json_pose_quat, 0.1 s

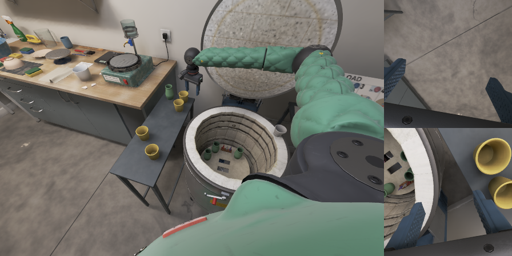R 785 -423 704, -1 0 -100, 91 42 -1, 66. L 592 693 1052, 0 0 -100, 0 100 0, 110. Base. Head -30 50. Camera 128 -37 1266, 55 -32 -77, -50 -87 0
{"right": {"position": [0.785, -0.423, 0.704], "rotation": [0.004, -0.538, -0.843, 0.002], "gripper": 0.066}, "left": {"position": [0.592, 0.693, 1.052], "rotation": [0.001, 0.000, -1.000, 0.000], "gripper": 0.110}, "base": [0.000, 0.000, 0.000], "head": [-0.524, 0.873]}

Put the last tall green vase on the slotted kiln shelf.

{"right": {"position": [0.840, -0.408, 0.699], "rotation": [0.001, -0.538, -0.843, 0.000]}}
